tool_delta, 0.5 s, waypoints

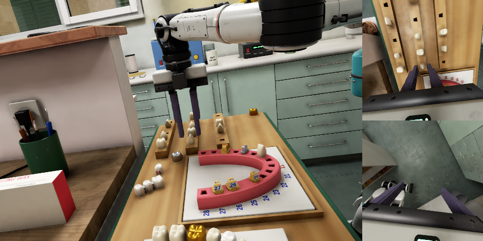R 609 61 1293, 0 100 0, 73 0 69, 128. L -19 248 663, 0 100 0, 100 0 -7, 32. Base. Camera 322, -5 31 95, 99 16 0

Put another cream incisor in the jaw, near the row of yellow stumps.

R500500500 L500500521500500499475 B500500500
